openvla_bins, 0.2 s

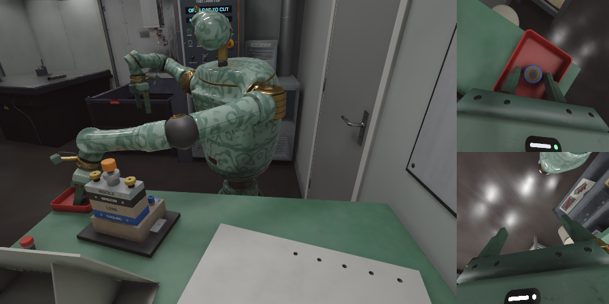R -402 -210 1152, 2 90 44, 61 34 -71, 110. L -486 148 795, -40 86 33, -20 -43 88, 48. Base. Camera 497, -2 -90 -44

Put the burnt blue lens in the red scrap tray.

128 128 128 128 128 128 255 128 116 122 128 128 128 112 128 128 128
